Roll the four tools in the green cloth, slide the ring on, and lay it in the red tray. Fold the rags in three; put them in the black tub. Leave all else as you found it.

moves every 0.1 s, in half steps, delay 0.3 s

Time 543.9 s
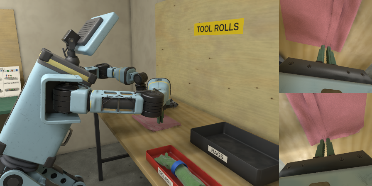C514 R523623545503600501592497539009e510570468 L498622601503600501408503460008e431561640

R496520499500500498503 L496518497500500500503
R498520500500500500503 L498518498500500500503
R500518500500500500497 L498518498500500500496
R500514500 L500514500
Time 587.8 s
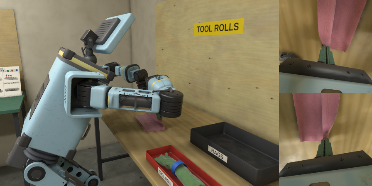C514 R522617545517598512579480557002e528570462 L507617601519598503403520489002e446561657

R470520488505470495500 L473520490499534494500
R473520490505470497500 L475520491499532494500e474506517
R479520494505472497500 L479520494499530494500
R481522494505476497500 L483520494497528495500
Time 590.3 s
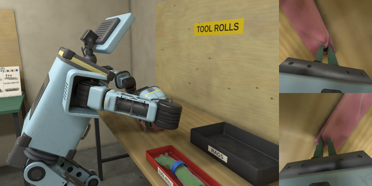C514 R509628540513595528542469586015e524576451 L495627597527596488413530540015e434567665

R497486493496502501500 L491486502502498502500
R495480493495506503504 L491482504503494507504
R496480491493508503500 L491480502502492509500
R497484493493510505500 L491482502502490509500
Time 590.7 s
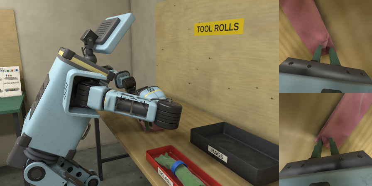C514 R509627539513595527542470586025e524575451 L494626597527596488413529540025e434566665

R499488496493512505500e507482516 L494488501505488507500
R498492500493516505503e508484520 L496494499502486509500
R498496502492520507500e505496524 L499496496502484509500
R495496505492524507500 L501496496502480509503
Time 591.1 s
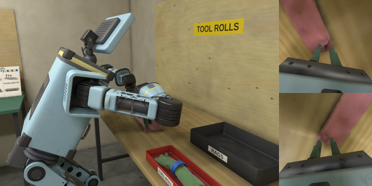C514 R509623538512597522548475584029e525572453 L492622598522597492409523535029e435564664

R494498507492530507500 L499498494502476511500
R494498509494534507500 L499498494500472510500
R494496509494536509500 L501498494500470508500e521490486
R492498509494536509503 L502498492500470508500
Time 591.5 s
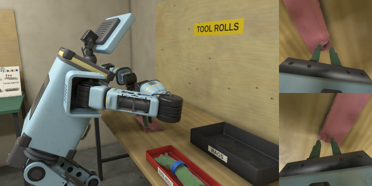C514 R508622538511598514562482576032e527572458 L492621597517599496404517522032e440563662

R492498509494538507500 L502498492500470510500
R492498507494538507500 L501498494500470510503
R494498507494536507500 L501498496500470508500
R495500505496532507500 L499500494501474506500
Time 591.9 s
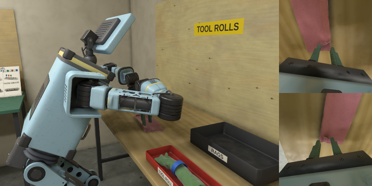C514 R506621540508599507581489557035e528573464 L492621595510599499401510500032e444562659

R497500504497530505500e502494511 L499500496501476506500
R498500502497522504500 L500500498499482506500
L500500500500492502500
hold
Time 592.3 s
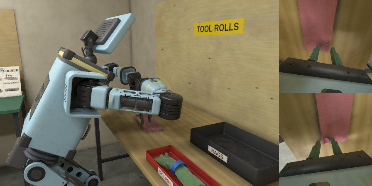C514 R505621542504600502595496531035e528573468 L492621594504600501403504477035e447562657

R500500500500500500500 L500500500500500500500
hold
R500502502 L501502496
R501504506500500498500 L502504488500500498500
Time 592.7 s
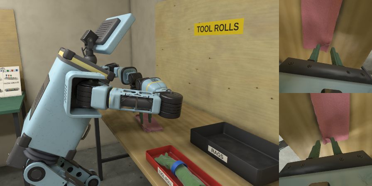C514 R505621542504600501596496527035e528572469 L492620594502600501404503473035e447562657

R500508510500500498503 L506508481501500496500
R500512512501500496500 L508512473501500496500
R500516512 L506514471
R500518510500500498500 L505514475500500498500
R498518508500500498500 L504516482
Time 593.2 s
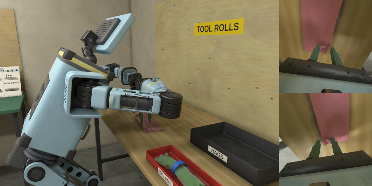C514 R505622543505600501596495527038e528573471 L493622591504600501404504473035e450563654

R499518504 L502518490500500498500
R500518502502500498500 L501520496500500498500
R500520502 L500520498e503504496
R500518500 L500518498
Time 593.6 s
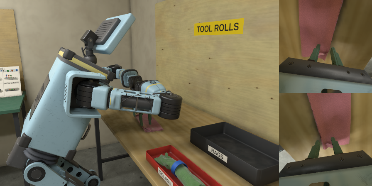C514 R505626545507600501596493527038e528575472 L494625586505600502404506473035e453565652

R500512500 L502514498
R500508500 L500510500
L500504500
hold
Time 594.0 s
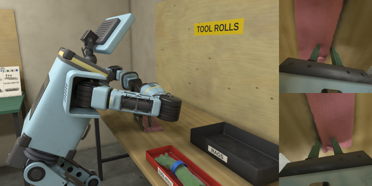C514 R505630545507600502596493527038e528577472 L494629586506600502404506473035e453567651

hold
hold
R502502500 L500502500
R502504500 L500504500
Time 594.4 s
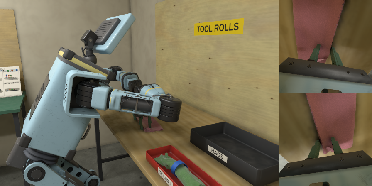C514 R505630546507600502596492527038e527578472 L494630586506600502404506473035e453567651

R500506500 L500506500
R500506500500500500495 L500508500500500500497
R500508500
L502506500
hold
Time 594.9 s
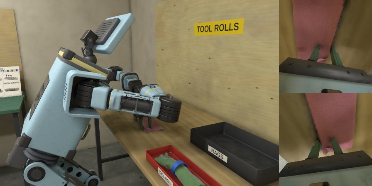C514 R504631546507600502596493527033e527578472 L494630586506600502404506473033e453567651

R502506500500500498493 L502506500500500498494
R504506501 L504506501
R508504502500500498496 L502506500500500500496
L504506501
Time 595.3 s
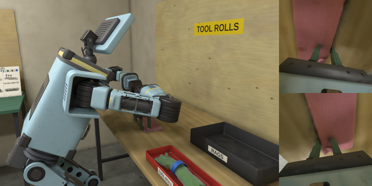C514 R504631545507600502596493527027e527578472 L494630586507600502404507473027e453567651

R506506501500500500496 L504506501500500502495
R506506501
R504504501500500500495 L502506502500500500495
R504506501
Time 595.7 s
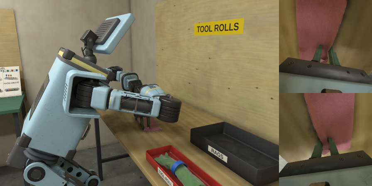C514 R505631546507600502596492527020e527578472 L495630586507600502404507473019e453567651

R502506500500500500496 L502508502500500502495
R504506501 L504508503
R504506501500500500495 L504506503500500502495
hold
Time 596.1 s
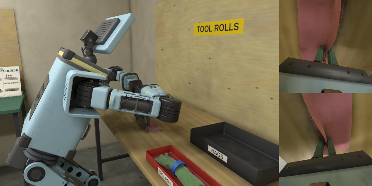C514 R506631546508600502596492527013e527578472 L495630586507600502404507473013e453567651

R502506500500500502494 L504508503
R504506501500500502494
R504506501500500500495 L504506503
R504506501500500500495 L505506503
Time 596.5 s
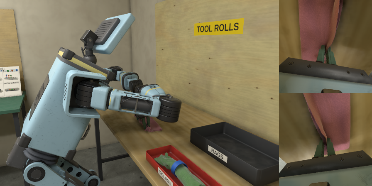C514 R506631546508600502596492527010e527578472 L495630586507600502404507474008e453567651

R504506501500500500495
hold
hold
hold
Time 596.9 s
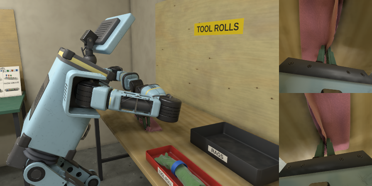C514 R507631546508600502596492527010e527578472 L496630586506600502404507474008e453567651

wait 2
R502496500500498502500 L502496500502496498500
R504482501498496502500 L504484503502494498500
R510470502 L509472504500496498500
R513462505 L513462505500498498495
R517456506 L517456506500500498500
R521452506500500498500 L523454505
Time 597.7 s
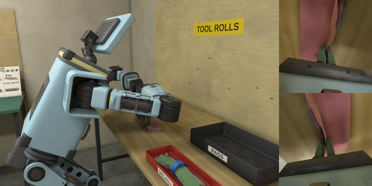C514 R508628547507600502595493529010e528576472 L497627587507600503405508471005e454565651

R527452506503498496500 L527452506500500498500
R534452505505498495500 L530452504499498496500
R538452502505496495500 L533450501498496491500e503468495
R543450501508496493500 L537450499498496489500
